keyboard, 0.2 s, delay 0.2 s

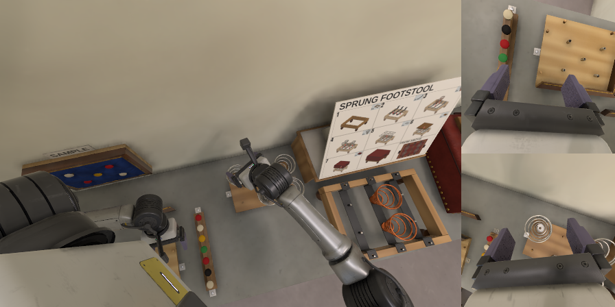R 40 673 202, -41 79 46, 74 0 67, 94. L -198 733 -46, 14 82 -55, -97 0 -24, 94. Base. Camera 872, 0 94 35, 100 0 0

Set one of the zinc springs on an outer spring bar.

R> a2 f16 w1
